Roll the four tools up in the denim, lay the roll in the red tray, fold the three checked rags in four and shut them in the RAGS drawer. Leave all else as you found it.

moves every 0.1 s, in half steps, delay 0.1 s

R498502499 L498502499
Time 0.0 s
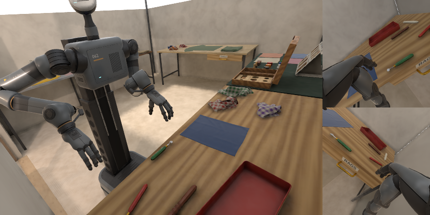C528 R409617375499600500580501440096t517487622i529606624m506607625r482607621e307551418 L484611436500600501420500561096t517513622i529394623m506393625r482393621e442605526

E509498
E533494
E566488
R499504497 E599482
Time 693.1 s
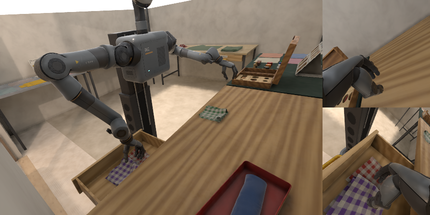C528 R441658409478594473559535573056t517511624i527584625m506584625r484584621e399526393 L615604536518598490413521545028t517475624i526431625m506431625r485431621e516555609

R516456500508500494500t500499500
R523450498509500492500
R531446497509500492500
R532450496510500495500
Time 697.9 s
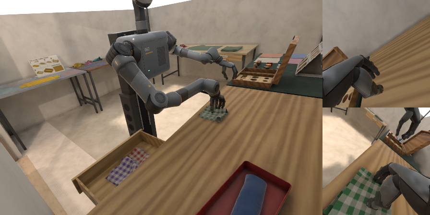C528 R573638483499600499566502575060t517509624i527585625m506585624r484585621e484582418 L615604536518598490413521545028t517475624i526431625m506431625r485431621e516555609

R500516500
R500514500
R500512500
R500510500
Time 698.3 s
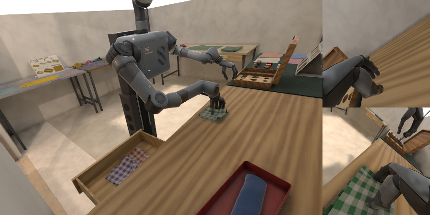C528 R573640483499600499566502575060t517509624i527585625m506585624r484585621e484583418 L615604536518598490413521545028t517475624i526431625m506431625r485431621e516555609

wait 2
Rt500502500i500499500m500499500r500499500
Rt500507500i499493500m500493500r501493500
Rt500512500i499488500m500488500r501488500
Rt500507500i499492500m500492500r501492500
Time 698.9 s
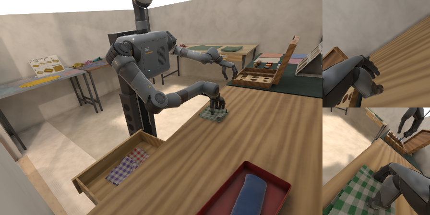C528 R574641483499600499566501575057t516510624i527583625m506583624r484583621e484583419 L615604536518598490413521545028t517475624i526431625m506431625r485431621e516555609

Rt501505500i500499500m500501500r500495500
Rt501509499i500497500m500500499r500496500
R500506500t501510499m500499500
Rt501509499i500495499m500497500r500497500
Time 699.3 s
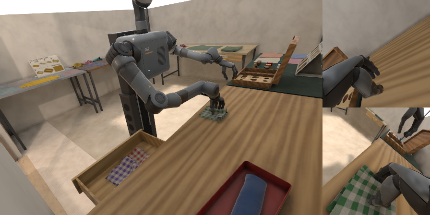C528 R573641483499600499566502575043t517517624i526576625m506577624r485574621e484583419 L615604536518598490413521545028t517475624i526431625m506431625r485431621e516555609

Rt500507499i500495499m500496500r500497500
Rt500506499m500496500r500496500
Rt500505499i500497500
Rt500504500i500497500m500497500r500497500
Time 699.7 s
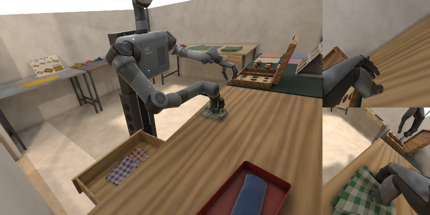C528 R573641483499600499566502575031t517525623i526570624m506573624r485571621e484583419 L615604536518598490413521545028t517475624i526431625m506431625r485431621e516555609

R498504499t500502500r500497500
Rt500500501i500499500
Rr500497500
Rt500499500m500499500
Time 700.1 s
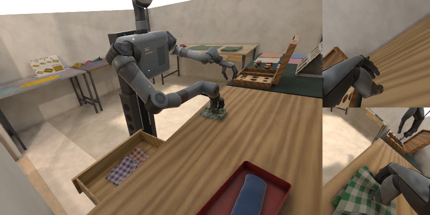C528 R573641484499600499566501575025t517528623i525568624m506570624r486566621e484583419 L615604536518598490413521545028t517475624i526431625m506431625r485431621e516555609

Rt500498500r500498500
hold
hold
Rt500498501
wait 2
Rr500499500
Rt500499500
R498504499501500498500t501505499i500497500m500498500
Rt501511497i499493499m500496499
Rt502517495i499490498m500494499
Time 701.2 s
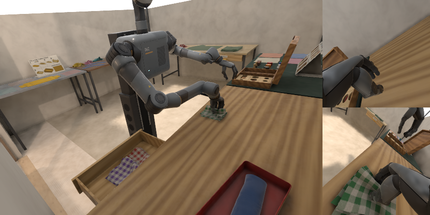C528 R573641484499600499566501575025t517527623i525567624m506569624r486564621e484583419 L615604536518598490413521545028t517475624i526431625m506431625r485431621e516555609

Rt501515496i499491498m500494499r500498500
hold
Rt501506499i500494499m500496500r500497500
Rt501507498r500497500
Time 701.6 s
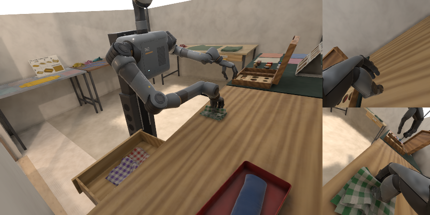C528 R573641484500600500566501575004t518541620i525560623m506563623r486562621e483584419 L615604536518598490413521545028t517475624i526431625m506431625r485431621e516555609

Ri499493498m500496499r500496500
Rt501509497i499492498m500496499r500496500
Rm500496499
Rm500496499
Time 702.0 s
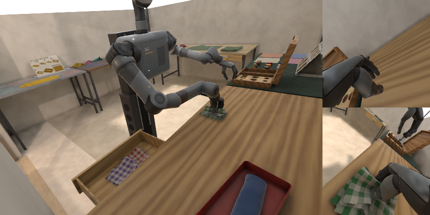C528 R573641484500600500566500575003t518541621i525559624m506561623r486558621e483584418 L615604536518598490413521545028t517475624i526431625m506431625r485431621e516555609

Rt501510497i499491497m500496499r500498500
Rm500496499
Rr500498500
Rt501511496i499490497m500495499r500498499
hold
Rr500498499
Rm500495498r500498500
R500504500t501512495i499489496
R498500499
R500496497m500495498
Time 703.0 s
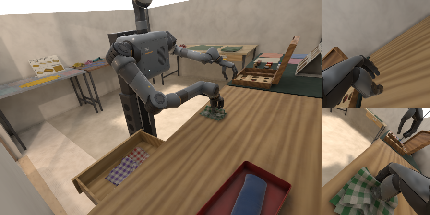C528 R573641484500600500566500575002t518541621i525559624m506560624r487555621e483584418 L615604536518598490413521545028t517475624i526431625m506431625r485431621e516555609

R501488498
R500478500m500495498
R500472500503500500500
R500468500
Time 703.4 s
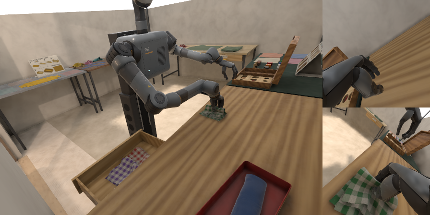C528 R573638483500600499566501575002t518541621i525559624m506559624r487555621e483583418 L615604536518598490413521545028t517475624i526431625m506431625r485431621e516555609

R497464497500500500500
R494460495
R491456492
R488452490
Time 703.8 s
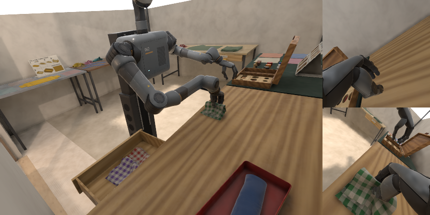C528 R573630483500600500566500575002t518541621i525559624m506559624r487555621e483581415 L615604536518598490413521545028t517475624i526431625m506431625r485431621e516555609

R488458490
R490470494
R495484496
R498494499
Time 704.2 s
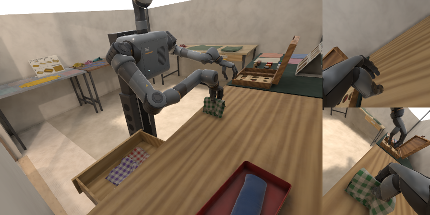C528 R570621481500600500566500575002t518541621i525559624m506559624r487555621e482579411 L615604536518598490413521545028t517475624i526431625m506431625r485431621e516555609

hold
hold
hold
hold
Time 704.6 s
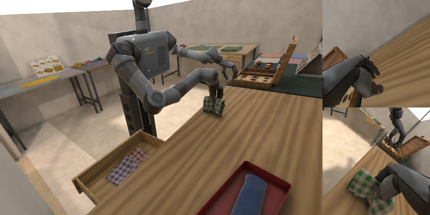C528 R570620481500600500566500575002t518541621i525559624m506559624r487555621e482579411 L615604536518598490413521545028t517475624i526431625m506431625r485431621e516555609

hold
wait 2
R487502484
R472500466
R454498443
